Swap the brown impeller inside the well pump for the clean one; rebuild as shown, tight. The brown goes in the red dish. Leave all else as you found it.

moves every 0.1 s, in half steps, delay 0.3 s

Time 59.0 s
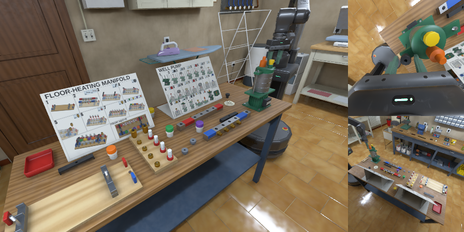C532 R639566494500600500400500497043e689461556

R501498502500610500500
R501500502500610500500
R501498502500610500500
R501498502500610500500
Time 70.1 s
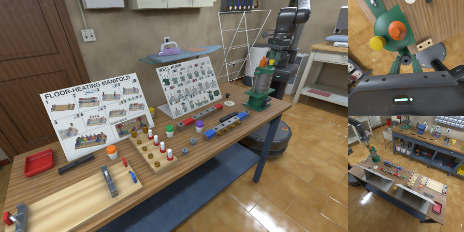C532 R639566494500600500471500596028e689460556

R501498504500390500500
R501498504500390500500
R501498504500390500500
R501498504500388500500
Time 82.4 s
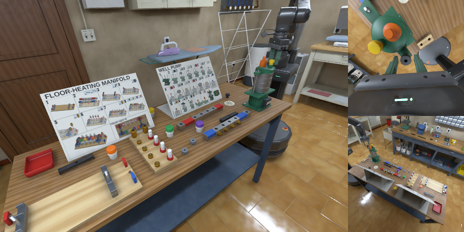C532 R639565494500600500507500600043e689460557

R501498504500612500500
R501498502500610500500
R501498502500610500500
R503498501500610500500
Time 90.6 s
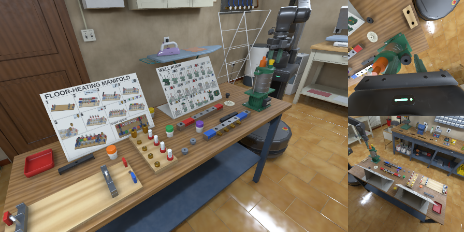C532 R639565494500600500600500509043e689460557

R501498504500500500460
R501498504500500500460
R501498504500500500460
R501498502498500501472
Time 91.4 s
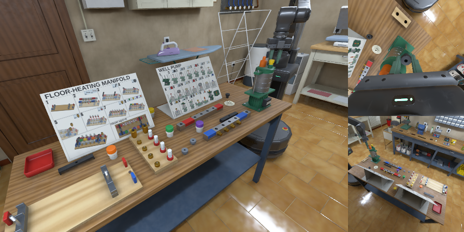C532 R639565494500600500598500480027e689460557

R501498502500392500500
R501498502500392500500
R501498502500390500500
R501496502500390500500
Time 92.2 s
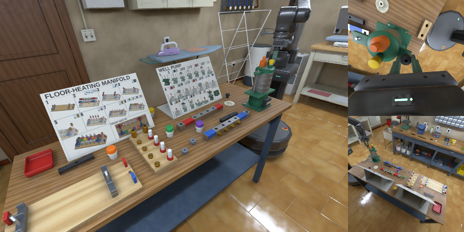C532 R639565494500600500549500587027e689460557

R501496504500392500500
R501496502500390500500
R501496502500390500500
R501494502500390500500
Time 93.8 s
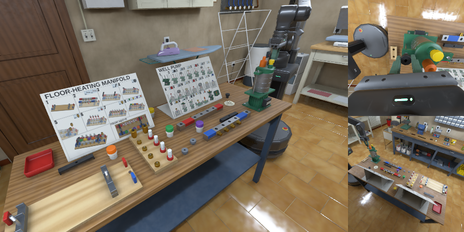C532 R639563494500600500429500430027e689460558

R476474534500516500500
R463500550500530500500
R453524559500536500500
R453540564500536500500
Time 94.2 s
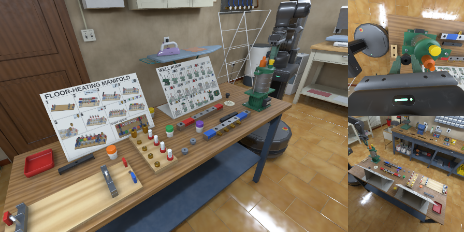C532 R638559496500600500428500431027e690459560

R454552561500534500500
R458560555501534502500
R461566552501536502500
R465570549501536502500
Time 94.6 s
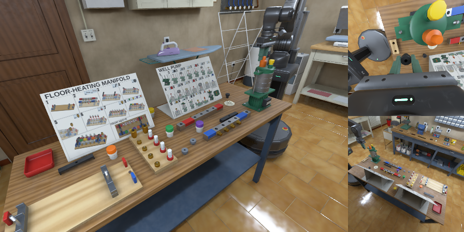C532 R628565508501600500412500452027e686459563

R466570546500536500500
R468570546500536500500
R466572546500536500500
R466572546501534502500
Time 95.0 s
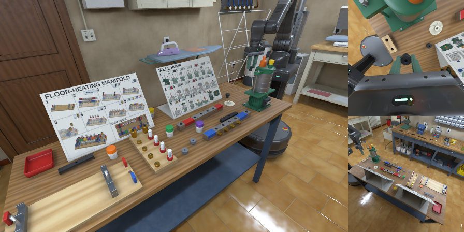C532 R619580519500600500403500478027e678462561

R466570546501534502500
R468570546500536500500
R466572546500536500500
R466572546501536502500
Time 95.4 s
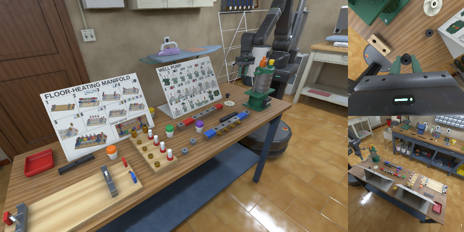C532 R611597529500600500400500504027e667468558

R470570541501536502500
R476568534500532500500
R486556520498520501500
R496542508
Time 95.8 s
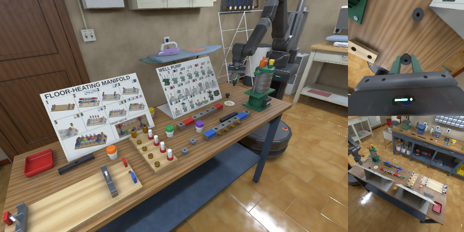C532 R604613539501600500405500531027e654476556

R503522501501500502500
hold
hold
R503502501500500500516
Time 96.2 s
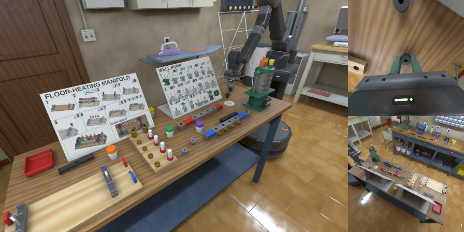C532 R601624542500600500410501543027e646484555

hold
hold
hold
hold
hold
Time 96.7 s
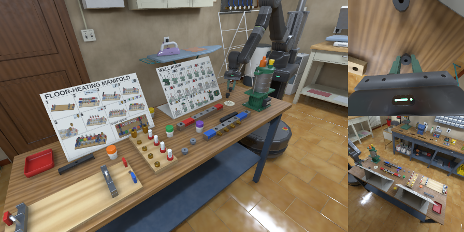C532 R601624542500600500410500543027e645485554

R503492501
R502468499
R503442497500500500540
R508422482500500500540
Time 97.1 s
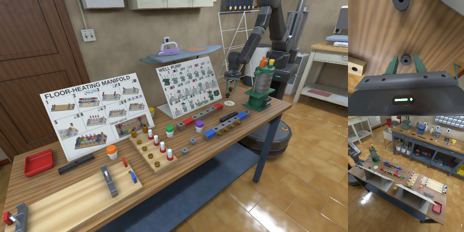C532 R601624542500600500410500543043e645485554

R516412467500500500540
R521406452500500500540
R523406447500500500538
R525406444
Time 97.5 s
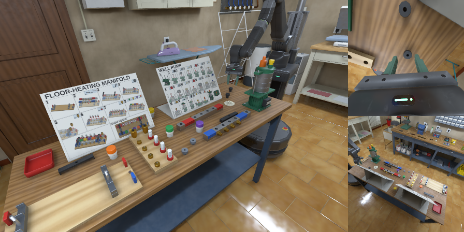C532 R602611540500600500410500543058e651478557

R525406444
R525406444
R525406444
R525406444
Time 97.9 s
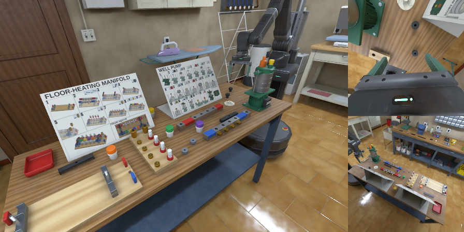C532 R606593529500600500410500543106e664469559

R525408444499502498500
R525408444499514498500
R524408442500528500500
R528414437500534500500
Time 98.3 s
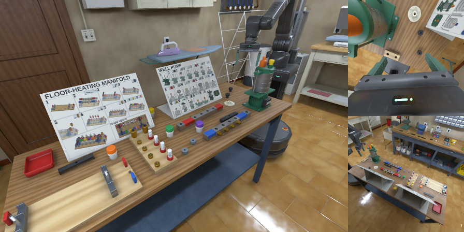C532 R612570515500600500410500543107e675463562

R530422430500534500500
R532436425499534498500
R533454422499534498500
R531480432500534500500
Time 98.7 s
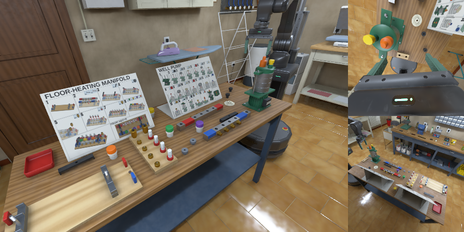C532 R617551502500600500420500560107e681461561

R524506449498532501500
R512540474498520501500
R504568492
R501582502
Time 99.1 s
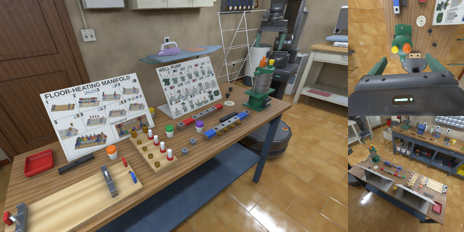C532 R624544486500600501438499579107e683463555

R501582504
R501570504
R501558502
R501544502
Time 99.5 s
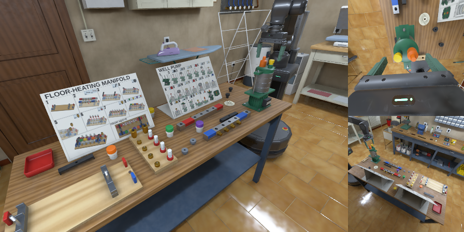C532 R625559484500600500443500582107e682466550

R501536502
R501520502
R501508504
hold
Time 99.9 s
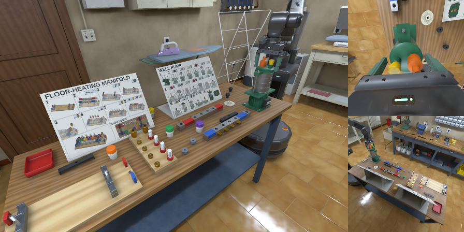C532 R625571484500600500443500582107e680469546

hold
R500498500500502500460
R501498502500502500460
R501500502500500500460
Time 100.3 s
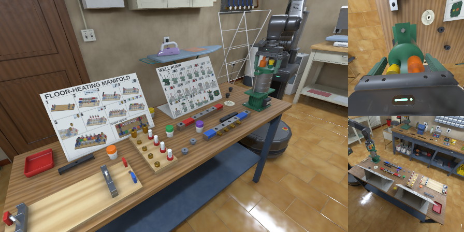C532 R625573484500600500443500582107e679470545

R501498502500500500460
R501498502500500500490
R501498502500500500490
R501498502500500500490
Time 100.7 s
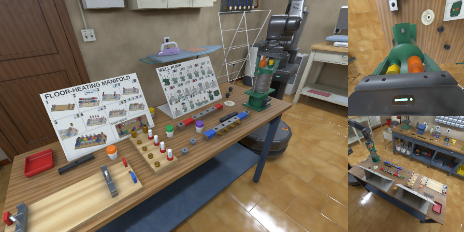C532 R625573484500600500444500583090e679470545

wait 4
R501474502
R499446503
R497426510
R493424522500498500500
R485448540500494500500
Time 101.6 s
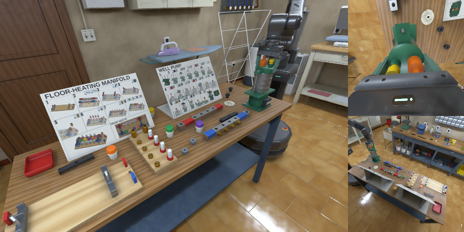C532 R625570484500600500444500583090e679470545

R476478558498490501500
R470508575500490500500
R466530582500490500500
R468552575500488500500
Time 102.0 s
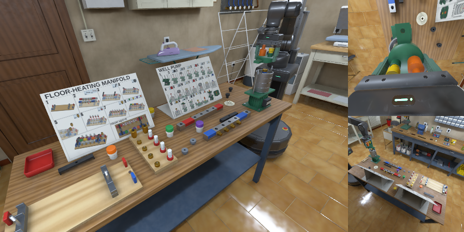C532 R622559490500600500441500581090e681465552

R475566566500488500500
R479578554500488500500
R483584547500490500500
R485586542500490500500
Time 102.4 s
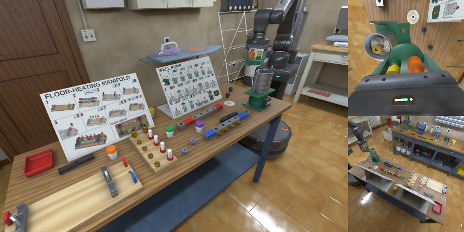C532 R615568506500600500434500575090e678463558

R486588539501488502500
R488588536501488502500
R487590534500488500500
R489590529500488500500
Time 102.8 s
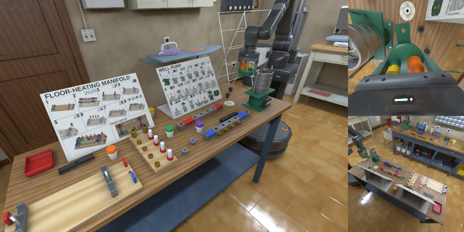C532 R611588515500600499428501570090e670467556

R494592524500490500500
R497586516500490500500
R499576509500490500500
R499556504500492500500
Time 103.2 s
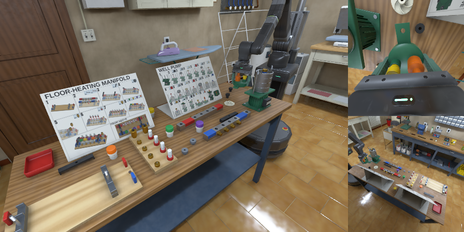C532 R608609522500600500422500563090e660476550

R501536502
R503514501501500502500
hold
R503496501
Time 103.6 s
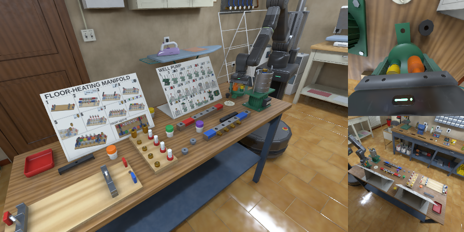C532 R608625524501600500418501558090e652486544

hold
R501500502500500500517
hold
hold
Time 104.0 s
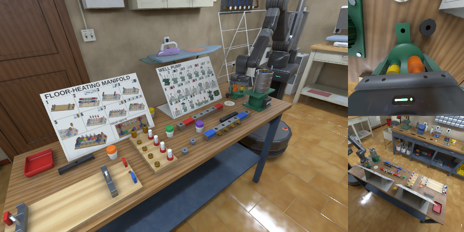C532 R608626524500600500418500558090e651488543

hold
R502494499
R502472499
R501446502
R501428504
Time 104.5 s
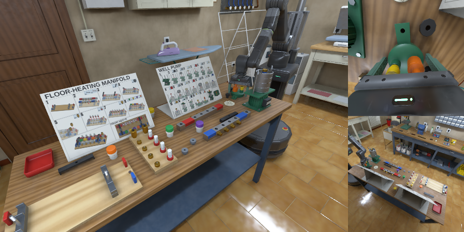C532 R608627524500600500418500558107e651488543

R503424501
R502422499
R502420499500502500460
R501414497500514500460
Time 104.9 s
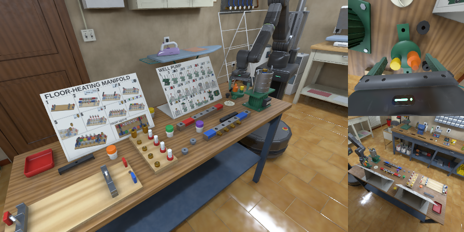C532 R608619524500600500418500558107e655482547

R504410494500528500460
R508408487500536500500
R511410477500536500460
R516414467500534500472
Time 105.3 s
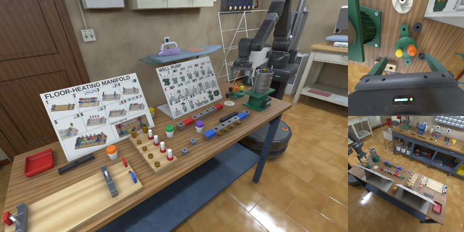C532 R608599523500600500421500561107e663472554

R520420456500534500500
R526430444499536498500
R530440436499536498500
R532450429500536500500
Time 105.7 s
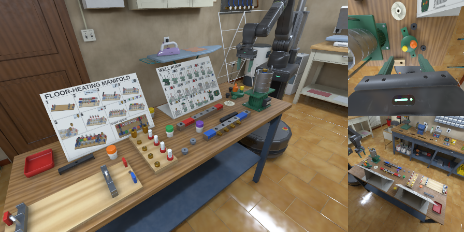C532 R610580518499600500440500580067e672465560

R535458426500534500500
R535466421500534500500
R534472424500536500500
R531486433499536498500
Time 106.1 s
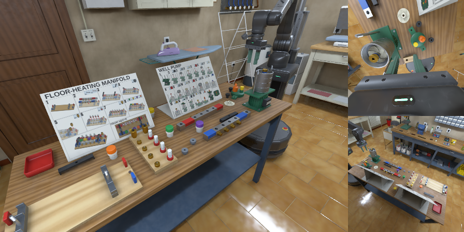C532 R616566505500600500464500593039e678463558

R524504449499532498500
R514530469498520501500
R506552487
R501550497
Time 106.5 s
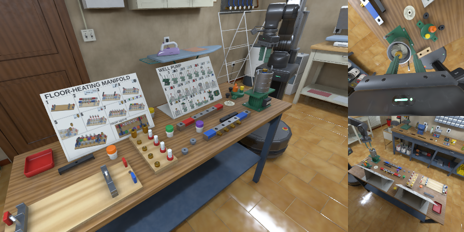C532 R623561488500600501490499599039e681466551

R501538502
R501520504
R501508504
hold
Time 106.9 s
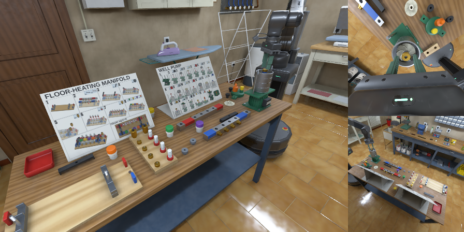C532 R625570484500600500499500600039e679469546

hold
R501498502500500500461
hold
hold
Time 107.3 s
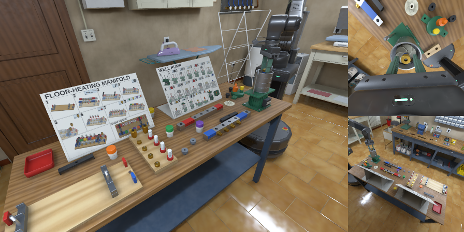C532 R625573484500600500499500600039e679470545

hold
hold
hold
hold
hold
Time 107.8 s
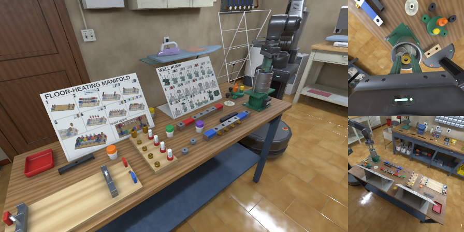C532 R625573484500600500499500600025e679470545

R501498502500456500500
R501498502500412500500
R501498502500396500500
R501498502500396500500
R501498502500396500500
R501498502500396500500
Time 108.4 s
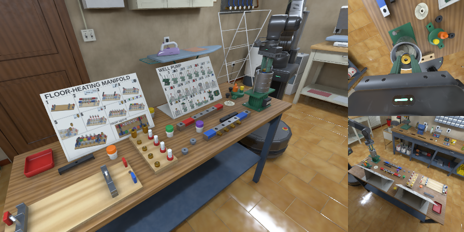C532 R625573484500600500458500591024e679470545

R501498502500394500500
R501498502500394500500
R501498502500394500500
R501498502500396500500
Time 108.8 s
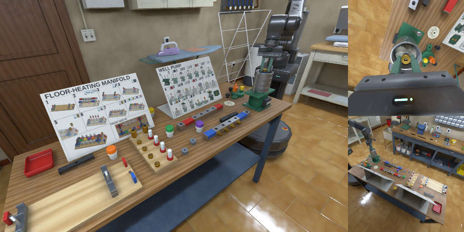C532 R625573484500600500406500535024e679470545

R501498502500396500500
R501498502500394500500
R501498502500394500500
R501498502500396500500
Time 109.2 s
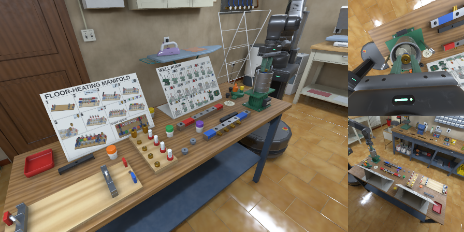C532 R625573484500600500409500458024e679470545

R501498502500396500500
R501498502500394500500
R501498502500394500500
R501498502500396500500
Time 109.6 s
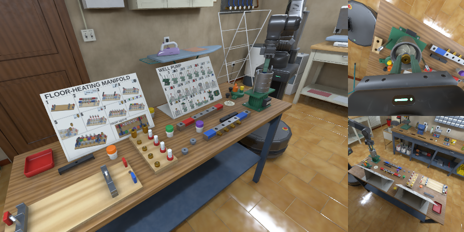C532 R625573484500600500458500409024e679470545

R501498502500396500500
R501498504500402500500
R501498504500438500500
R501498504500478500500
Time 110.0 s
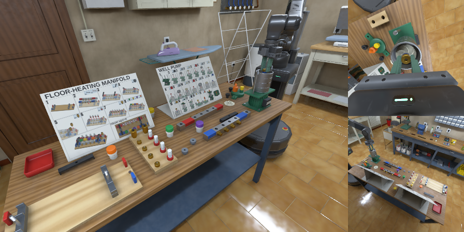C532 R625573484500600500544500410024e679470545

hold
hold
R501498504500500500515
hold
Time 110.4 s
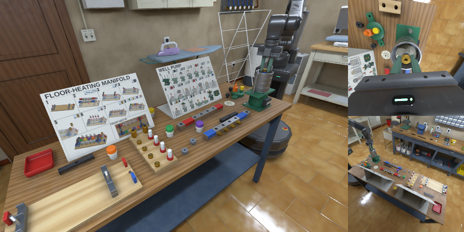C532 R625573484500600500574500432024e679470545

hold
R501498502
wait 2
R501500502500526500500
R501500502500570500500
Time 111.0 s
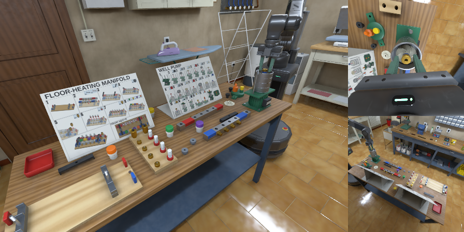C532 R625572484500600500574500432039e679470545

R501498502500600500500
R501498502500608500500
R501498502500610500500
R501498504500612500500
